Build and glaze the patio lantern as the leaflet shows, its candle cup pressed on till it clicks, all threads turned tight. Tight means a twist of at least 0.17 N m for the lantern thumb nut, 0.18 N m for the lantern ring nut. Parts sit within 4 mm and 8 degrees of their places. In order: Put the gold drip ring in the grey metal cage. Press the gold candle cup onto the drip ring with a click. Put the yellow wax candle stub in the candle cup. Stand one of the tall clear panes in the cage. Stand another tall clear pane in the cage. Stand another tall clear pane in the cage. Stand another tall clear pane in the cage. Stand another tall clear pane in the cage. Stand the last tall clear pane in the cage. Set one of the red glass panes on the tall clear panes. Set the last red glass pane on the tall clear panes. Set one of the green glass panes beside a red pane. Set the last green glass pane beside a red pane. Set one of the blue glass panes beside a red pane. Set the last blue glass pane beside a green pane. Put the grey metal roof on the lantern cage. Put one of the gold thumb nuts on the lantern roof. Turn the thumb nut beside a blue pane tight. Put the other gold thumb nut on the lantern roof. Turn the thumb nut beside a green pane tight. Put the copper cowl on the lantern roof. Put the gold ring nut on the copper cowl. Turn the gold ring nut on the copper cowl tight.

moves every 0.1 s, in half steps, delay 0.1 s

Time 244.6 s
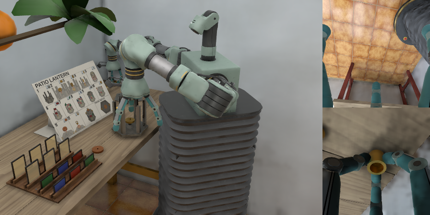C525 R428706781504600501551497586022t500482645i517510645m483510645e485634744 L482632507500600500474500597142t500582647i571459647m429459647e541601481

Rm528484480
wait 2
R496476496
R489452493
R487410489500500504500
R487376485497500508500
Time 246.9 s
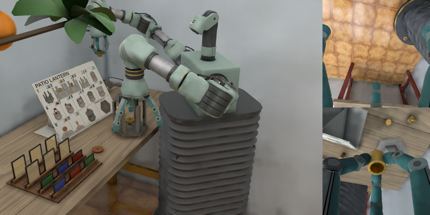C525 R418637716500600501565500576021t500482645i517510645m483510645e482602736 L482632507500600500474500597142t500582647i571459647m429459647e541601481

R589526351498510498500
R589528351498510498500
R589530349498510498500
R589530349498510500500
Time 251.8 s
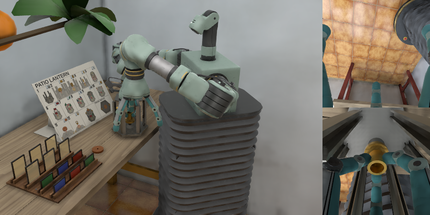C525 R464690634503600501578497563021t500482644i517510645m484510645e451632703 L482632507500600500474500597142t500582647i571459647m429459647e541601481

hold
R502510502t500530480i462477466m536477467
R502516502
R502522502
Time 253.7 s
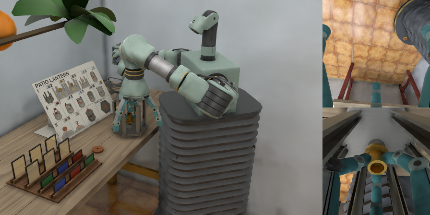C525 R464692634503600501578497563021t500482644i517510645m484510644e451633703 L481632507500600500474500597142t500582647i571459647m429459647e541601481

Rt500499500i501501500m499501500
Rt500498499i502501500m498501500
Rt500497499i502501499m498501499
Ri501501499
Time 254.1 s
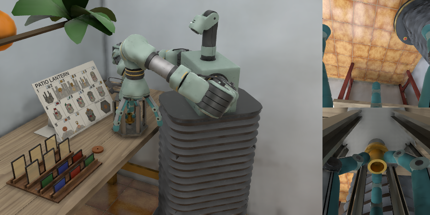C525 R464691634503600501578497563027t500480645i520511646m482512645e451633702 L482632507500600500474500597142t500582647i571459647m429459647e541601481

R502498502
hold
R502496502t500499501i501501501m498501501
R502480502t500497501i502501501m497501501
R502458502t500496501i502502501m496501501
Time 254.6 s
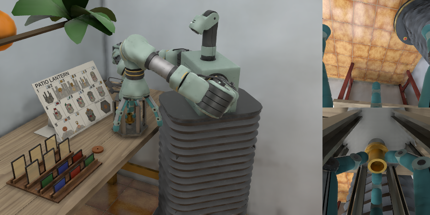C525 R465691634503600501578497563031t500477645i522512645m480513645e451633702 L482632507500600500474500597142t500582647i571459647m429459647e541601481

R502428502t500496501i502501501m497501501
R500404504
R495392518500500504500t500504499i494496498m506496499
R483392537500500506500t500502501i499499500m501499501
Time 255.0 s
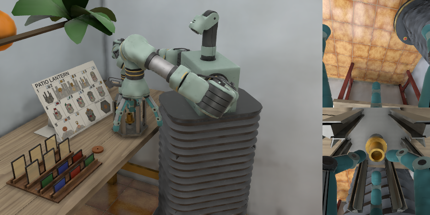C525 R464681634503600500578498563038t500473646i523513647m477514646e451628703 L482632507500600500474500597142t500582647i571459647m429459647e541601481

R466406569t500506498i491495496m508495497
R450426598t500499501i502501501m498501501
R436468619
R431510629
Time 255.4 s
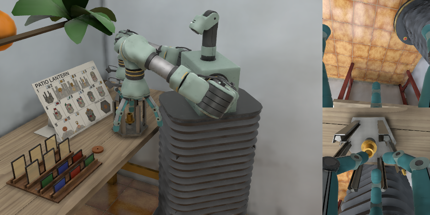C525 R459667644500600500578500563028t500477646i519511645m481511645e456618711 L482632506500600500474500597142t500582647i571459647m429459647e541601481

R431550629
R438576619
R452600592
R467614563
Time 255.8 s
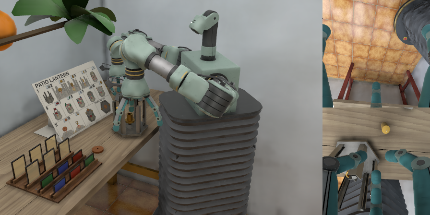C525 R448674663501600500578500563034t500475646i522512646m478513646e468621728 L482632507500600500474500597142t500582647i571459647m429459647e541601481

R483606535
R493584517
R500550506
hold
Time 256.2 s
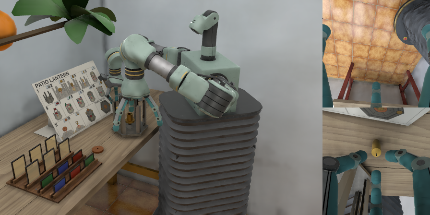C525 R445690669501600500578499563034t500475646i522512646m478513646e472629734 L482632507500600500474500597142t500582647i571459647m429459647e541601481

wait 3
R502498500
hold
R502498498
hold
R502498498
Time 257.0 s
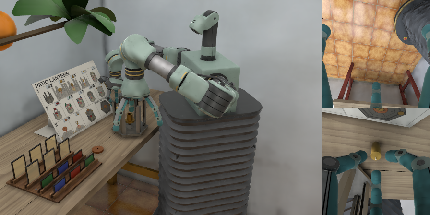C525 R445692669500600500578500563034t500475646i522512646m478513646e472631734 L482632507500600500474500597142t500582647i571459647m429459647e541601481

hold
hold
R502508500
R504520498
R504532498
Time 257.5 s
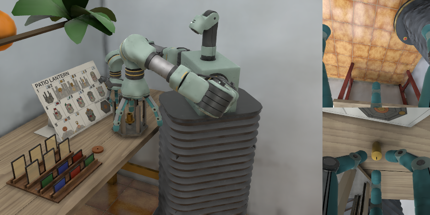C525 R445692669500600500578500563034t500475646i522512646m478513646e472631734 L482632507500600500474500597142t500582647i571459647m429459647e541601481

R504538498t500504500i497498500m503498500
R502536500t500508500i493496500m507496500
R502532500t500504499i495498499m505497499
R500522500t500502500i498499500m502499500
